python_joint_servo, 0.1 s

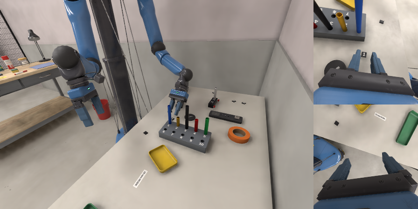R joints 28 10 106 8 -104 106, 490 -401 190, 24 2 -97, 73 -66 17, 94. L joints -12 17 60 45 -64 98, 543 -28 39, 15 -68 -72, -98 -21 0, 32. Torso joints 803. Base. Camera 994 -488 486, -67 53 -52, 66 75 -9
right.servo_j([0.490, 0.181, 1.855, 0.137, -1.823, 1.843])
right.gripper.move(0.094)
left.servo_j([-0.212, 0.294, 1.042, 0.782, -1.109, 1.709])
left.gripper.move(0.032)
torso.move(0.803)
base.move(0.000, 0.000, 0.000)

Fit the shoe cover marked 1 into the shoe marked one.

left.servo_j([-0.212, 0.296, 1.039, 0.782, -1.110, 1.709])
